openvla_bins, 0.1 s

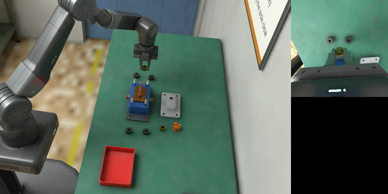R -4 -142 1572, -6 67 74, 100 10 -1, 23. Base. Camera 1175, 6 -66 -75

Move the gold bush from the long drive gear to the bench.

129 123 145 128 128 128 0 128 128 128
